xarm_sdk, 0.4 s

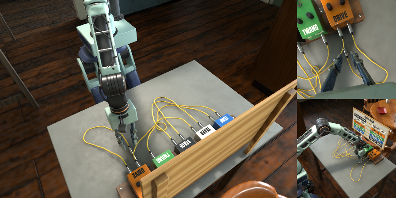R 621 -199 68, 17 -2 -98, -12 -99 0, 34. Base. Camera 1004 -338 769, -56 35 -75, 55 83 -2
arm.set_servo_cartesian([621.1, -198.9, 68.4, 179.8, -10.0, -7.1])
arm.set_gripper_position(209)
base.move(0.0, 0.0, 0.0)

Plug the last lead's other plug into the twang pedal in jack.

arm.set_servo_cartesian([621.9, -196.1, 67.8, 180.1, -9.5, -6.5])
